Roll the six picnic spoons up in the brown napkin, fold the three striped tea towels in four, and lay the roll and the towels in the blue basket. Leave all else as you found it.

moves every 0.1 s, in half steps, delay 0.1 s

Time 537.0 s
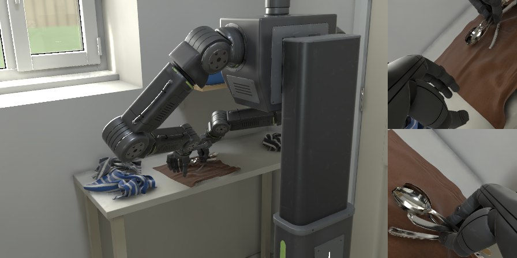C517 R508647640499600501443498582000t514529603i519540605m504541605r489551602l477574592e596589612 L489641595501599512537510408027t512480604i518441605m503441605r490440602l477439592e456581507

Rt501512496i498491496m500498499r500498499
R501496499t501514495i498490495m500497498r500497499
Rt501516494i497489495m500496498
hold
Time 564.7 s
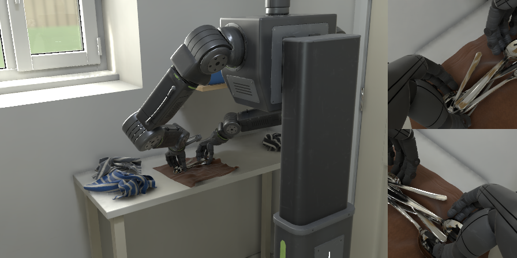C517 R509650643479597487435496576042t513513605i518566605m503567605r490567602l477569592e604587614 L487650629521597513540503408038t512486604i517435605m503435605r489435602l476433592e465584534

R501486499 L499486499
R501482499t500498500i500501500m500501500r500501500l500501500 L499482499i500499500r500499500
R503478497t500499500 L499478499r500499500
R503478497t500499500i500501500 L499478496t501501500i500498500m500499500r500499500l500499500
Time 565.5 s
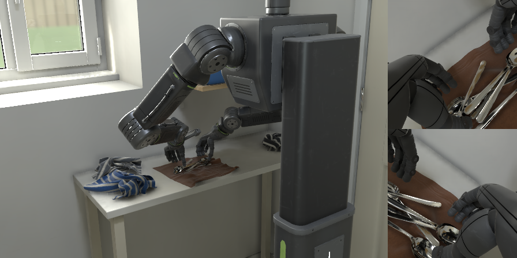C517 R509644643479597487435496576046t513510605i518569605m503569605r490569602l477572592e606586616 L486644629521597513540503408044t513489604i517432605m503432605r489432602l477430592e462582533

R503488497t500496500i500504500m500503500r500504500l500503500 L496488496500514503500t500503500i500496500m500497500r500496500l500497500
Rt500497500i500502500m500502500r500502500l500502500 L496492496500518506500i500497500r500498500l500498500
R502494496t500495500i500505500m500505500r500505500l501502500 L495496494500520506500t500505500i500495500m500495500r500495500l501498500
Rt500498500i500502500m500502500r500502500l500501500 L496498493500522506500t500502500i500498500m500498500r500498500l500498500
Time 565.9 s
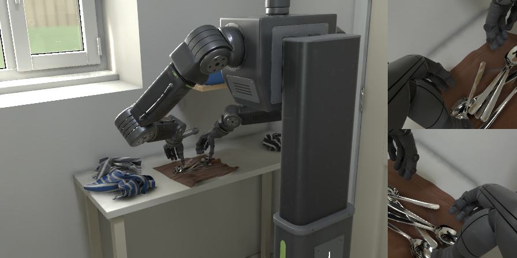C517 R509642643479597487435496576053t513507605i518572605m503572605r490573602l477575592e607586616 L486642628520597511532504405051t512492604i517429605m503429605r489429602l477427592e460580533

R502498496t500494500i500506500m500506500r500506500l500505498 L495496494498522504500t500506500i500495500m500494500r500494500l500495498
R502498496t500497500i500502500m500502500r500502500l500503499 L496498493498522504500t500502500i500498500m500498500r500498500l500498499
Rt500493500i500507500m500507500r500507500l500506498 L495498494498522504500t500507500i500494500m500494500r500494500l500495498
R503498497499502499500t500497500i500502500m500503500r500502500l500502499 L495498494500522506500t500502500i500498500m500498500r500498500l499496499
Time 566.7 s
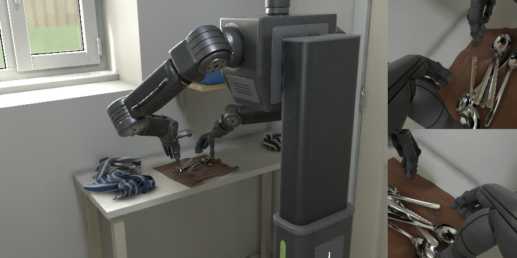C517 R510642642480597487436497577076t512495605i518584605m503583605r490584603l477582589e607586616 L483642627516599505506504400071t512503605i518419605m504419605r489419602l477418589e454573535

Rl500504498 L497498497498514504500
R503498497 Lm500499500
L500498497
hold
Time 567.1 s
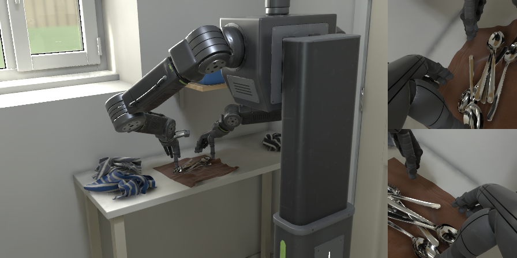C517 R510642642480597487436497577081t512492604i518587605m503588605r490588603l477586587e607586616 L483642626514599503498503400080t512507604i518414605m503414605r489414602l477418589e453570536

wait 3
Ri500501500r500499500
Rt500499500i501501500m501501500r500483500l500493503
Rt500498500i501502500m502501500r500459489l503470504
Ri502502500m502502500r502449464l506450488
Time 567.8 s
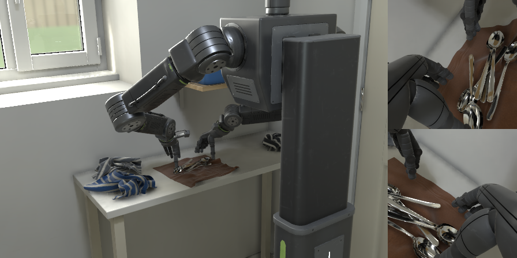C517 R510642642480597487436497577081t512491604i519588605m503588605r490577603l477582589e607586616 L483642626514599503498503400080t512507604i518415605m503414605r489414602l477418589e453570536

Rr502466456l505455464
Rr502487469l505478463
Rl500497475
Rl500501494
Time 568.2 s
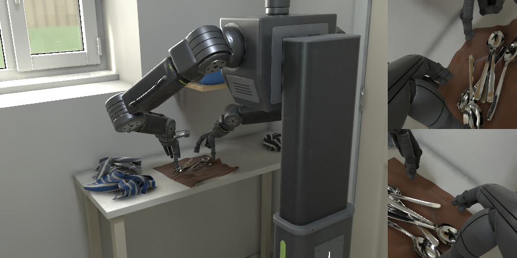C517 R510642642479597487436497577081t512490603i520589604m505590605r492534560l482532556e607586616 L483642626514599503498503400080t512507604i518415605m503414605r489414602l477418589e453570536

Rr500500496l500500496
Rl500500498
Rr500500498
Rr500500499
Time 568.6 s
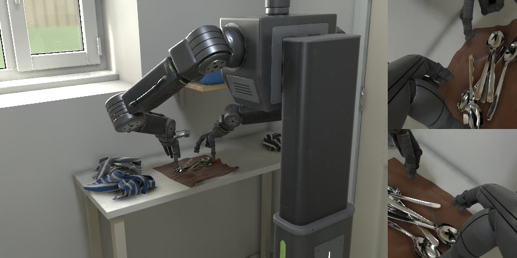C517 R510642642479597487436497577081t512490603i520589604m505590605r492533556l482533550e607586616 L483642626514599503498503400080t512507604i518415605m503414605r489414602l477418589e453570536

hold
R500498497501500499500t500502501i500498501m500498500 L497496494t500499500i500501500m500501500r501501500l499498499
R502500496504502499500 L492490486501502501500
R502500493507502499500t500504501i500496501m500496500 L488486478t500498500r500503500l499499500e482484484
R502500490509504497500t500507502i500496501m500499500 L484484474503504500500t500493502i500504501m500502500r500502500
R502500490509504497500t500503500i500499500m500499500 L482484473t500498500i500502500m500501500r500503500
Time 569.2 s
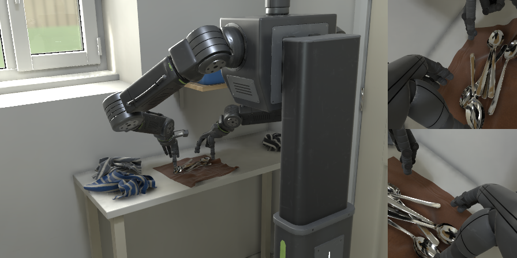C517 R510642641480597490437495577081t512493604i520586605m505587605r492533556l482533550e607586615 L481640624513599503497504400077t512505604i518416605m503415605r490416602l476417589e451569535

R500500492509504497500t500501500i500499500 L481484474501504501500t500495501i500503501m500501500
R500502492509504497500t500504501i500498501m500497500r500501499 L482484473t500502499i500500499m500502500l500501500
R503502492509504497500t500501500i500498500m500499500r500501500 L481484474501504501500t500501500m500501500r500501500l500501501
R502502490509504497500t500504500i500496500m500495500 L482484473t500496500i500502500m500502500r500502500l500502501
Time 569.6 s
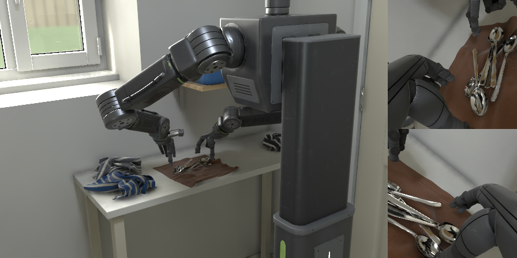C517 R510642640482598495438492578075t512497605i520584606m505585605r492534555l482533550e607588613 L478638620513599504495505400072t512502605i518419606m503417605r490418602l476418589e448566530

R502500490510504499500t500501499i500497499m500495500 L482484473501504501500t500498500i500502500m500503500r500502500l501500500
R502500490510504499500t500502500i500495499 L482484473t500497500m500501500r500503500l501502501
R503502492509504497500t500503500i500496498m500495500 L482484473501504501500t500502499m500501500l501500500
R502502493507502499500t500504500i500498499m500495500 L482484473r500503500l500503501
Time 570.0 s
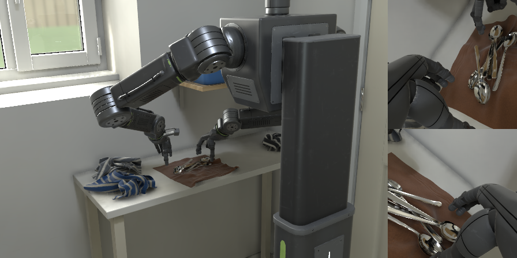C517 R510643639482598501440489579067t513500605i520577606m505580605r492534556l482533550e607590611 L474635615512599505493505400067t512500605i518421605m503419605r490421602l477419589e445563526

R502502493509502497500i500497500m500495500 L482484473501504501500t500496500i500503500m500502500
R500502492509504497500t500503500i500495500m500495500 L482484473t500499500i500501500r500502500l499500500
R502502490509504497500t500503500m500495500 L481484474501504501500t500499500m500501500l500501501
R502502490507504499500t500503500i500496500m500495500 L482484473t500494500i500503500m500502500r500502500l500502501
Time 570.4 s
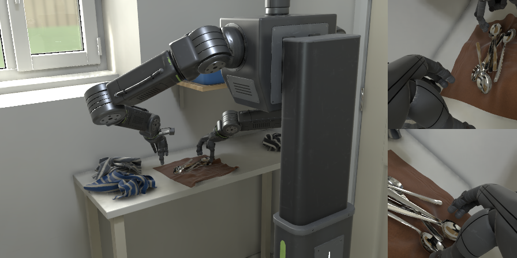C517 R510643638484599506442486580057t513504605i520572606m505574605r492534556l482533550e606591609 L471633611511599505491506401064t513499605i518422605m503421605r490423602l477421590e442560521

R503502492509504497500t500503500i500496500m500495500 L482484473501504501500t500497500m500504500
R502500493509504497500t500503500i500495500m500495500 L482484473t500497500i500504500m500505500r500503500l500503501
R502500493509504497500t500503500i500496500m500496500 L484484474i500501500m500501500
R503500492507504499500t500507500i500495500m500495500 L482484475501504501500t500494500i500503500m500501500r500503500l500503501
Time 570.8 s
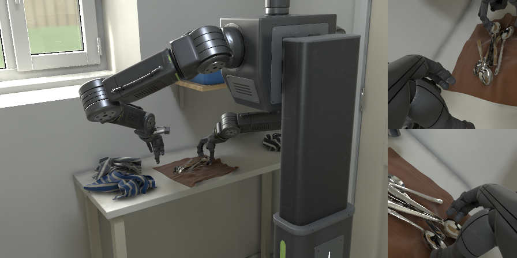C517 R510644637486598511443483580048t513507605i520567605m505568605r492534556l482533550e605592607 L467630606511599506489507401057t513495605i517426605m503425605r490426602l477424591e440557516

R502502490508504500500t500502500i500498500m500498500 L484484474t500501500i501500500
R502502490510504499500t500507499i500496499m500496499r500500498l500500499 L482484473501504501500t500496500i500503500m500502500r500502500l500502500
R503502492509504497500t500502500i500496500m500496500r500499500l501500500 L482484473t500500499i500502500l500501500
R503500494509502497500t500505500i500497500 L486486477499502501500t500500499i500501500m500501500
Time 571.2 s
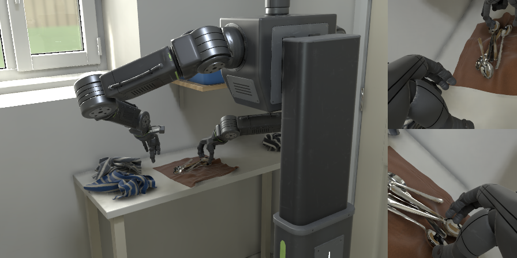C517 R510644636487598516445479581037t513513605i520563605m505563605r492534555l482533550e605594605 L464628602510599506487508401053t513493605i518428605m503426605r490428602l477427592e439553512

R502500496t500501500i500501500m501500500r500500501l500500501 Lt500494500i500504500m500503500
Rt500507499i500498499m500498499r500500499l500500499 L497496494500502500500t500499500i500501500m500501500
Rt500502500i500499500m500499500r500501500l499500500 L501498499t500500501m500503500
Rt500503500 Lt500503500
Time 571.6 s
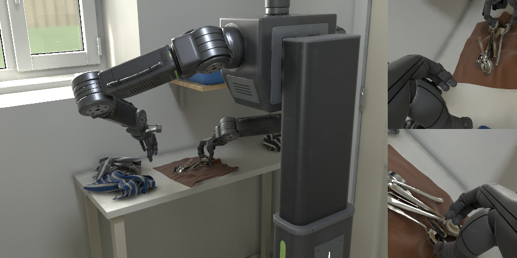C517 R510644635488597519445477580031t513518604i520561605m505561605r492534555l482533550e604594604 L462626599510599506486507401048t513490604i518431605m503428605r490428602l477427592e438551510

Rt501508499i500496500m500496500r500500499l500500499
Rt499500500i500501500m500501500r500499500l501500500
Rt500498500i500501500m500501500
Rr500500501
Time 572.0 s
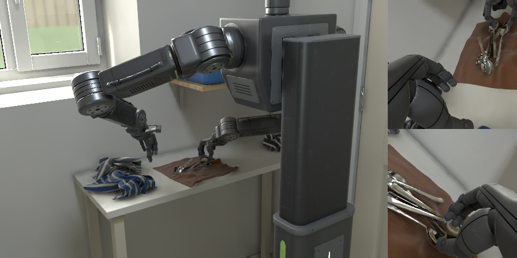C517 R510644635488597519445477580026t513521604i520559605m505559605r492534555l482533549e604594604 L462626599510599506486507401050t512492604i518430605m503429605r490428602l477427592e438551509

hold
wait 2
R504504499
R504508499
R504512499
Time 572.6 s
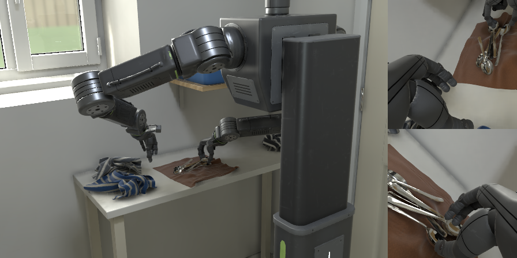C517 R510645635488597519445477580030t513518604i520560605m505560605r492534556l482533550e604594604 L462626599510599506486507401050t512492604i518430605m503429605r490428602l477427592e438551509

R504512499
R504512499
R504514499e497498503
R504514499
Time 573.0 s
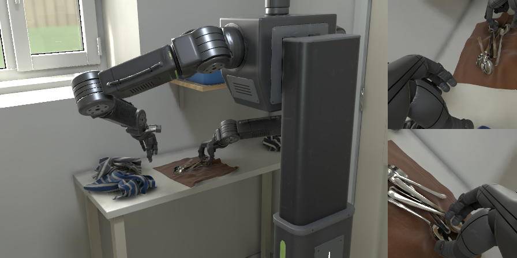C517 R511647635488597519445477580030t513518604i520560605m505560605r492534556l482533550e604595603 L462626599510599506486507401050t512492604i518430605m503429605r490428602l477427592e438551509

R504514499
R503512500
hold
hold
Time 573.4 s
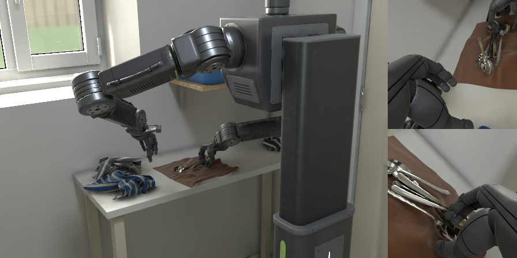C517 R511649635488597519445477580030t513518604i520560605m505560605r492534556l482533550e604595603 L462626599510599506486507401050t512492604i518430605m503429605r490428602l477427592e438551509

hold
hold
hold
hold
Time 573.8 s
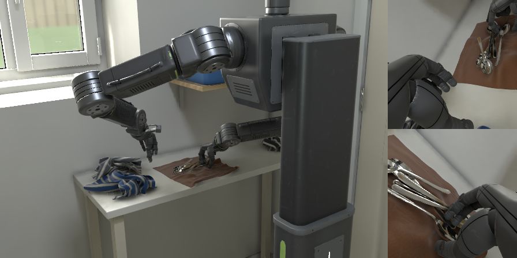C517 R511650635488597519445477580030t513518604i520560605m505560605r492534556l482533550e604595603 L462626599510599506486507401050t512492604i518430605m503429605r490428602l477427592e438551509

R504498499
hold
hold
hold
Rt500503500i500498500m500497500
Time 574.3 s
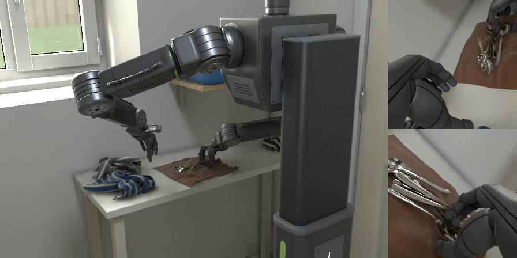C517 R511649635488597519445477580030t513518604i520560605m505560605r492534556l482533550e604595603 L462626599510599506486507401050t512492604i518430605m503429605r490428602l477427592e438551509

Rt500505500i500496500m500495500
R503500500t500505500i500496500
Rt500504500i500496500m500495500
Rt500504500i500496500m500495500
Ri500496500m500495500
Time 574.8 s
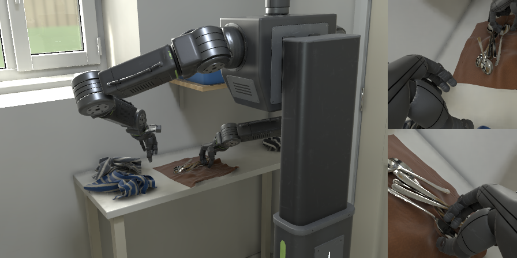C517 R511650635488597519445477580020t513523604i520556605m505555605r492534556l482533550e604595603 L462626599510599506486507401050t512492604i518430605m503429605r490428602l477427592e438551509

Rt500504500i500496500m500495500
Rt500504500i500496500m500495500
Rt500504500i500496500m500495500
Rt500504500i500495500m500495500
